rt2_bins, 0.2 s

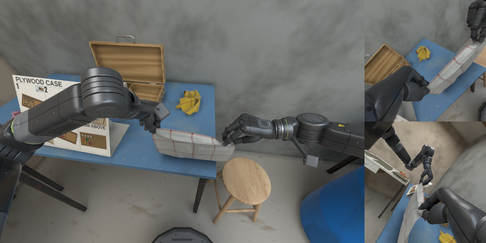R 394 -147 175, 10 63 -77, 13 75 64, 0, tips 16 42 124, 26 49 125, 6 48 126, -10 43 56, -22 42 51. L 410 89 209, -5 1 -100, -94 34 5, 0, tips 15 -46 124, 25 -52 126, 4 -47 125, -12 -47 121, -28 -49 109. Base. Head 0 42. Camera 114 -1 561, 69 0 -72, 0 -100 0

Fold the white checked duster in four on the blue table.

0 124 128 120 128 128 128 255 128 128 128 128 128 128 128 128 128 128 128 128 128 128 128 124 128 119 128 128 128 255 128 128 128 128 128 128 128 128 128 128 128 128 128 128 128 128 128 128 128 128
